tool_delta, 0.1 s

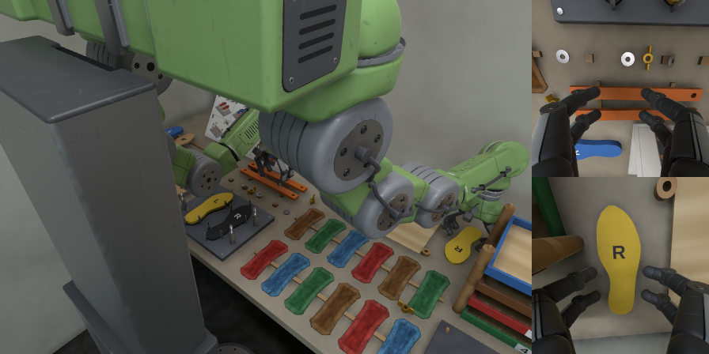R 526 688 659, 0 100 0, -67 0 74, 58, tips 18 -37 138, 18 37 138, -18 37 138, -18 -36 138. L 18 650 905, 0 100 -1, -74 0 67, 55, tips 19 35 146, 18 -35 146, -18 -36 146, -18 36 146. Base. Camera 709, -1 59 81, 100 1 0

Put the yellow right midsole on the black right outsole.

R499503512500500500497t500501496i500498496m500498496r500501497 L500500500500500500501t500500500i500500500m500499500r500501500 B500500500
